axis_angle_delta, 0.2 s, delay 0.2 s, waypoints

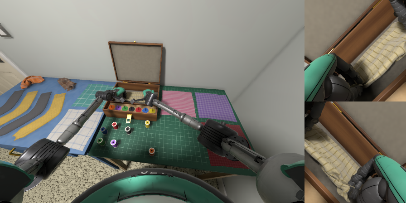R 597 42 32, 23 1 -97, 96 17 23, 0, tips 15 38 124, 21 52 126, 4 54 124, -13 48 122, -28 50 109. L 616 216 33, 23 -4 -97, -92 32 -23, 0, tips 15 -39 123, 22 -53 125, 4 -55 125, -12 -49 121, -27 -51 109. Base. Head 0 48. Camera 92 0 611, 65 0 -76, 0 -100 0

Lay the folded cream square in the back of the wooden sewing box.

right position: -0.1 0.0 -0.2; rotation: 0.60 -0.78 -0.15 0.3; thumb: 0.0 0.5 -0.2; index: -0.1 -0.6 -0.2; middle: 0.0 0.0 -0.1; ring: 0.0 0.0 0.0; little: 0.0 0.2 0.0
left position: -0.1 0.2 0.0; rotation: -0.06 -0.79 0.61 0.3; gripper: 0.1; thumb: 0.1 -0.4 -0.1; index: -0.1 0.5 -0.2; middle: 0.0 0.1 0.0; ring: 0.0 0.0 0.0; little: -0.1 -0.1 0.0
base: 0.0 0.0 0.0
head: -0.5 0.0
